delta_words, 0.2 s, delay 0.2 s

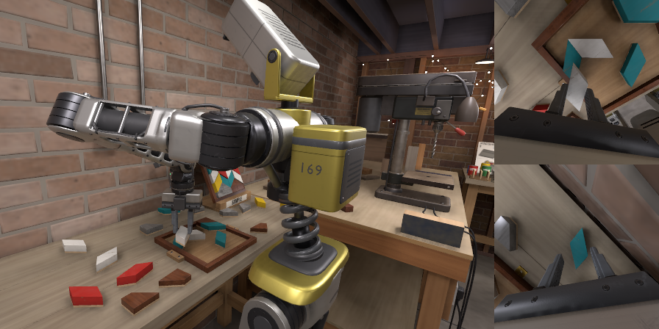R -308 375 1025, -23 97 -9, -33 1 94, 51. L -182 358 726, -1 100 0, 100 1 0, 33. Base. Camera 439, 1 20 98, 100 -4 0

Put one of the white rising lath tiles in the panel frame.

R left 2 down 1 away 2 tipaway 0 L right 20 down 5 away 10 tipaway 0 close 4
